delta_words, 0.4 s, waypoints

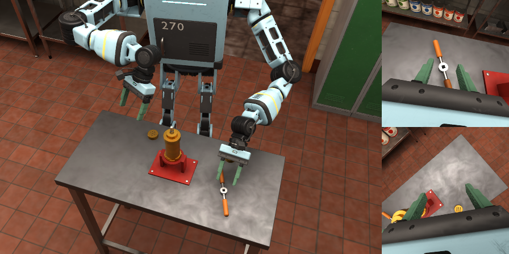R -201 883 844, -34 88 -34, -71 0 71, 88. L 145 1077 678, -30 60 -74, -93 0 37, 52. Base. Camera 1140, 1 76 65, 100 -1 0

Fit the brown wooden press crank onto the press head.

R left 76 down 14 away 37 tipnear 12 ccw 19 tipleft 9 L right 0 tipaway 0 B500500500
